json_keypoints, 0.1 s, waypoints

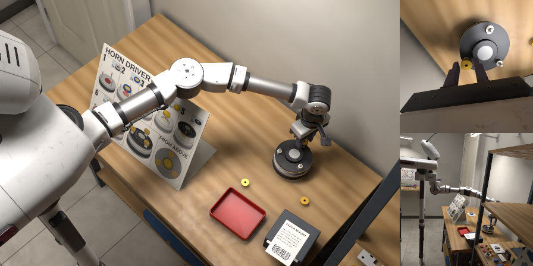R 820 -341 896, 1 1 -100, -98 21 -1, 33. Base. Camera 62 -655 2195, 36 37 -85, 70 -72 -1
{"arm": {"points": [819.2, -341.7, 1016.1, 846.1, -346.6, 896.4, 794.7, -335.5, 895.9]}, "base": [0.0, 0.0, 0.000]}

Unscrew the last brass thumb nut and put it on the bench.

{"arm": {"points": [819.3, -341.7, 1015.6, 840.5, -345.1, 895.8, 800.7, -337.0, 895.4]}, "base": [-0.1, -0.1, 0.000]}
